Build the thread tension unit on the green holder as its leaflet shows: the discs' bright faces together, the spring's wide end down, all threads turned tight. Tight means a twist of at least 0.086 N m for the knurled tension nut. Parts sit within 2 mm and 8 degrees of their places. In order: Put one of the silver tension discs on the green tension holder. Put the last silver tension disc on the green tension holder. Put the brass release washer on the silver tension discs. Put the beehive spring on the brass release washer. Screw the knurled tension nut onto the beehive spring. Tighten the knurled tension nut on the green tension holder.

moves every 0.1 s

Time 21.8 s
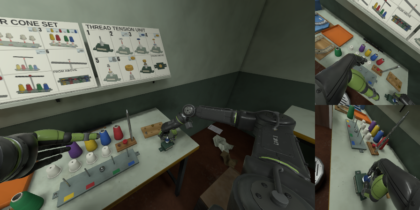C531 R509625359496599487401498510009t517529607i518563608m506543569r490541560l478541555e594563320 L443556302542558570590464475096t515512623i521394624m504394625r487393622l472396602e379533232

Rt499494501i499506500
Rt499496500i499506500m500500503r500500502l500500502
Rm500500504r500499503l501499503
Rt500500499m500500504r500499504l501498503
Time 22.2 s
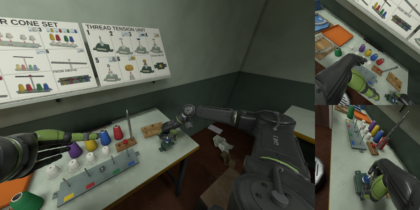C531 R509625359496599487401498510017t517524607i517569608m506543571r490541562l478540556e594563320 L443556302543558569590464475096t515512623i521394624m504394625r487393622l472396602e379533232

Rm500500503l501499503
Rr500500502l500500502
hold
Rr500500501
hold
R500498498t500502500i500499499
R500493498i500497499m500500499r500500499l500500499
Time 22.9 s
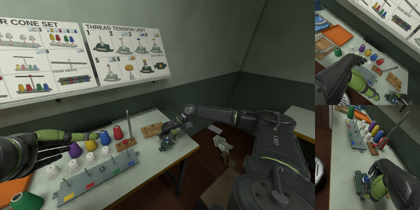C531 R509625359496599487401498510016t517525606i517569608m506543574r490540566l478539559e594563320 L443556302543558569590464475096t515512623i521394624m504394625r487393622l472396602e379533232

R500485499t500503500m500500501r500500501l501500500
R499473499m500500499r500500499l501500499
R498465500i500499500m500500501r500500501l500500501
R495469508i500498499m500500499r500500499l500500499
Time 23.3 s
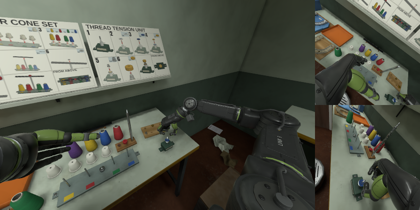C531 R508613360496599487401498510012t517528606i517567607m506543574r490540566l479539559e595562320 L443556302543558570590464475096t515512623i521394624m504394625r487393622l472396602e379533232

R490479518501500500500t500499500i500500501m500500501r500500501l500500501e487494513 Le501500500
R483489528t501500500
R479496536502500500500i500500501
R478503537
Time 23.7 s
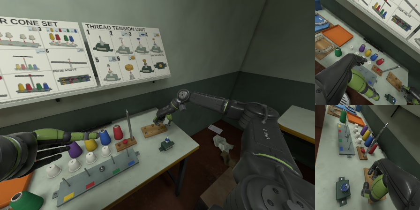C531 R501609373496599488401498510012t518528606i517567608m506543574r490540566l479539560e586560328 L443555302542558570590464475096t515512623i521394624m504394625r487393622l472396602e379532232

R478506537502500500500
R479509537
R479512537502500501500
R480516535503500501500
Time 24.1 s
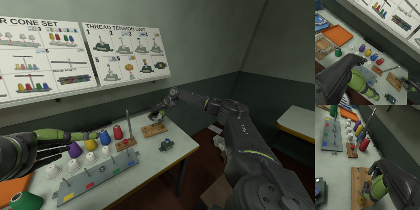C531 R492614390496599490401497510012t518528606i517566608m506543574r490540566l479539560e569562337 L443555302542558570590464475096t515512623i521394624m504394625r487393622l472396602e379532232

R481520532503501500500e460508514
R486522524
R491521516503500500500
R496517508
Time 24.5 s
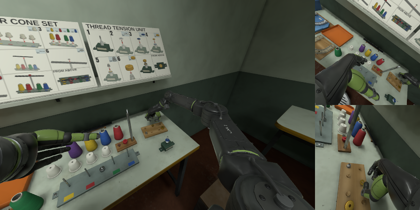C531 R486624399496600492401497510012t518528606i517566608m506543574r490540566l479539560e555567341 L443556302542558569590464475096t515512623i521394624m504394625r487393622l472396602e380532232

R498510503
R500505500
hold
hold
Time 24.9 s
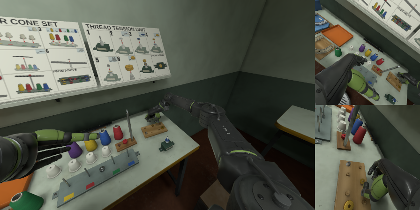C531 R486626400496600493401497510012t518528606i517566608m506543574r490540566l479539560e553569341 L443555302543558569590464475096t515512623i521394624m504394625r487393622l472396602e379532232

R500506498
R500513498
R500514498
R500511499
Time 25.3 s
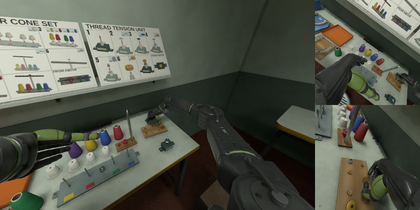C531 R486631400496600493401497510012t518528606i517566608m506543574r490540566l479539560e553571341 L443556302543558569590464475096t515512623i521394624m504394625r487393622l472396602e380532232

R500508499
R500504498
R500501498
hold
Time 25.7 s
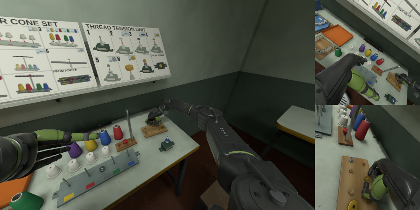C531 R486634400496600493401497510012t518528606i517566608m506543574r490540566l479539560e552572341 L443555302543558569590464475096t515512623i521394624m504394625r487393622l472396602e380532232

hold
Rt500505500i501495500
hold
Ri501495500
Ri500494500
